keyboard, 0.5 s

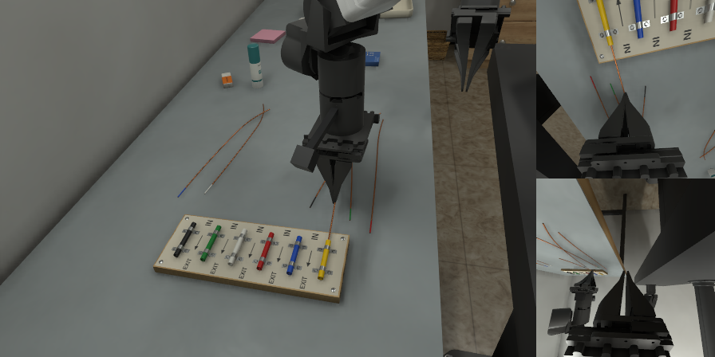R 299 334 642, -29 67 -69, 91 -3 -41, 4. L 57 387 444, 2 100 1, -93 2 37, 0. Camera 1214, -6 61 79, 100 10 0

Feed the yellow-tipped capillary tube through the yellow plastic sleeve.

L> a5 f1 s29 e2 j1
